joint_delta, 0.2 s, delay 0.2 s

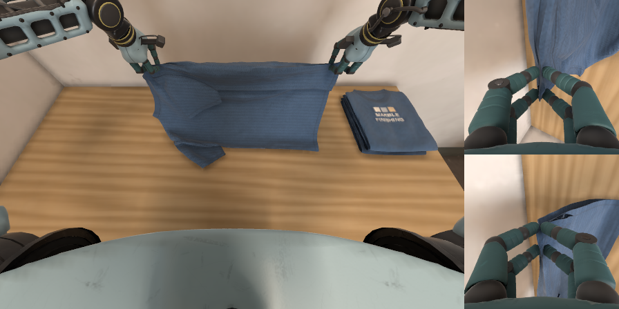R joints -49 139 31 81 -65 45 23, 637 -342 278, 45 0 -89, -89 0 -45, 0, tips 18 -10 128, 19 6 128, -19 8 128, -19 -8 129. L joints 112 46 -116 85 90 -60 40, 636 263 277, 45 -1 -89, -89 0 -45, 0, tips 19 7 131, 19 -9 132, -19 -10 132, -19 7 132. Torso joints 754. Base. Head 0 62. Camera 119 0 634, 47 0 -88, 0 -100 0

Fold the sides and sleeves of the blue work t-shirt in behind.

R429538531404526482466500t500525485i500465471m500464471r500537470 L459452514408501533467500t500468478i500545461m500546461r500457460 B500500500 E499499
